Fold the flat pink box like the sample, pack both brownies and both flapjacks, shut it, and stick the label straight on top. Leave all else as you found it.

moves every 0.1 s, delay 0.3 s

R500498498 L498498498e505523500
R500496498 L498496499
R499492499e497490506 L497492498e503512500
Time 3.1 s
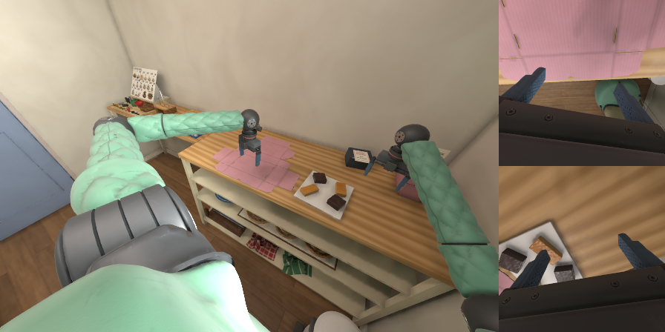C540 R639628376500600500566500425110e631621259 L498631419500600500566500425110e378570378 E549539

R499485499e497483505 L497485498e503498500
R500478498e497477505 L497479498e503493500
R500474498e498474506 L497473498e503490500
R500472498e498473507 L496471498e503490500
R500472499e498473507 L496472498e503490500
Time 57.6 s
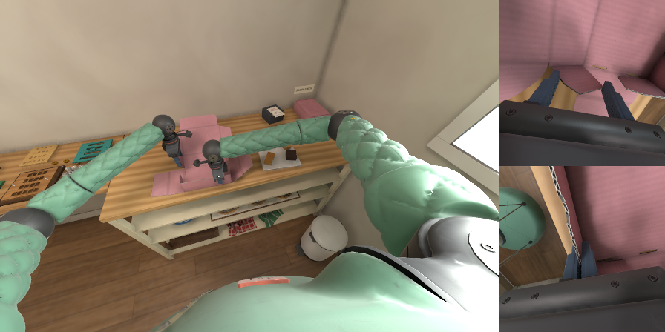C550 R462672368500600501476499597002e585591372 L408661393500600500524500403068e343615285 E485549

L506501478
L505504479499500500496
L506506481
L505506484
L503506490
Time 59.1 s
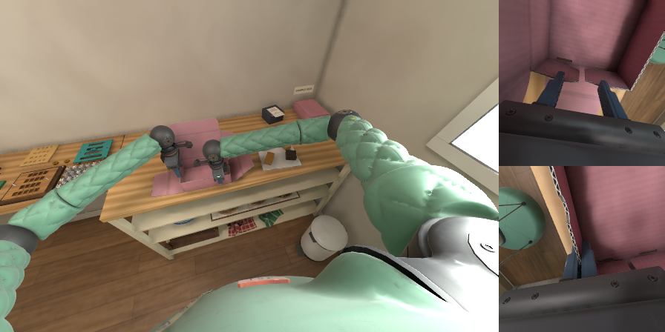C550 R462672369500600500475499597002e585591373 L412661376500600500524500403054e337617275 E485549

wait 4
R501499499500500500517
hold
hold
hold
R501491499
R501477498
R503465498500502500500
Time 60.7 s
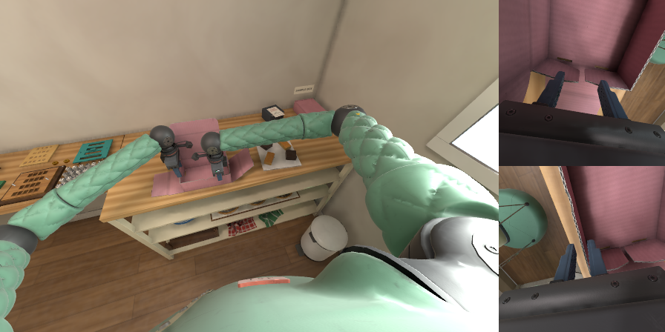C550 R463660368499600500478499598020e588586374 L412661376500600500524500403054e337617275 E485549

R540487511504527508500
R534491515505527507500
R528494520505527507500
R522497522504526508500
R520499523505527508497
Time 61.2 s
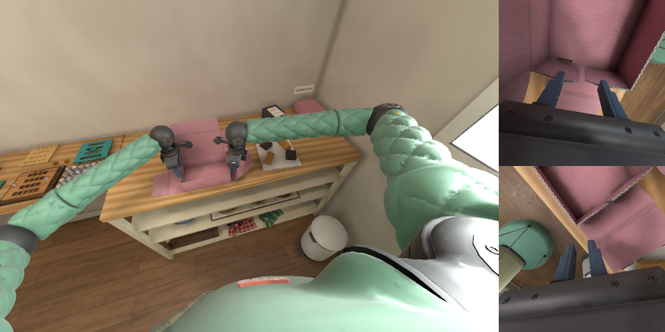C550 R481649371490599509515493599020e615581365 L412661376499600500524500403054e337617275 E485549

R518500524505527507500e515505489
R518500525505527508500e513504490
R518500525505527508500
R518501525505527508500
R518501526505527508500
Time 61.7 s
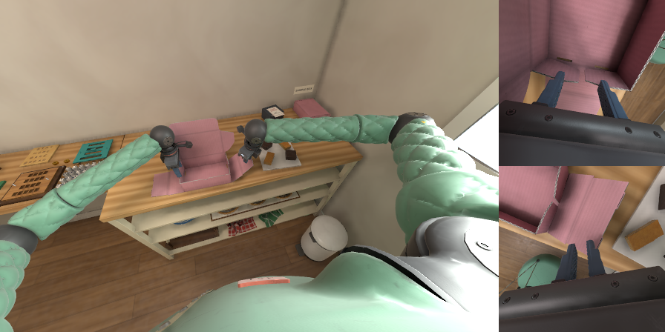C550 R496647384484595526566491574017e629584356 L412661376499600500524500403054e337617275 E485549

R515509526505524506497
R509521525504518505500
R502530522502511503500e490515502
R497532517501505501500
R490520508501501500512
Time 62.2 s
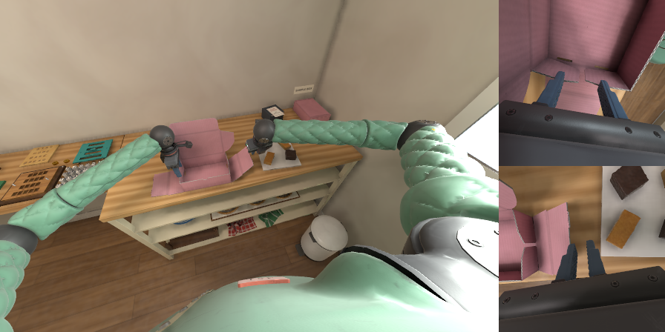C550 R505649399487590541594498534017e635588351 L412661376499600500524500403054e337617275 E485549

R481499499
R474481495500500500530
R472474493
R472474492500500500518e475496517
R470476491
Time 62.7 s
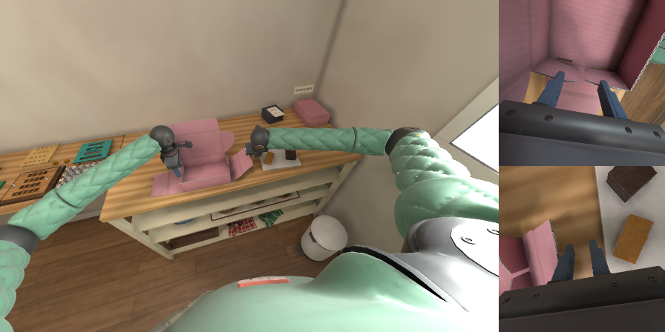C550 R502660406489589544597500524025e629594352 L412661376499600500525500403054e337617275 E485549

R470480491500500500512
R470486491
R470491492
R471496493e471505512
R474503493e473506510
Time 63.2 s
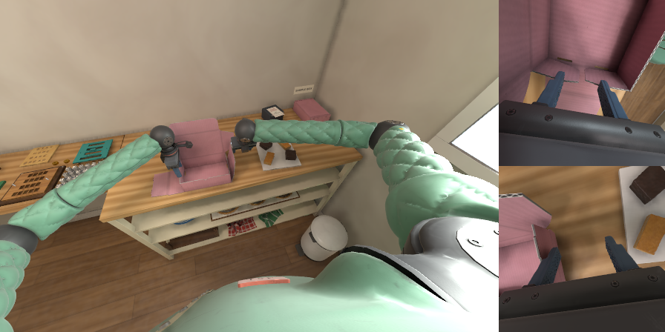C550 R488649402489589544597500524072e617593360 L412661376499600500525500403054e337617275 E485549

R476511493e474510507
R479518494
R482522495
R487525496
R491527496
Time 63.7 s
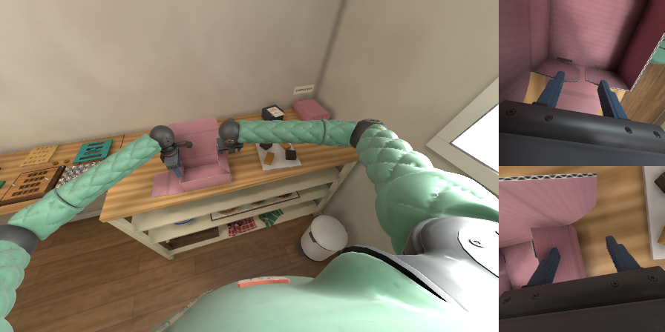C550 R472649398489589544597500524074e604596365 L412661376499600500525501403054e337617275 E485549

R494527497500499500495e491513498
R498524498e495510498
R501521499500500500485e497510497
R501519499e496510497
R500519499500500500487e495510497
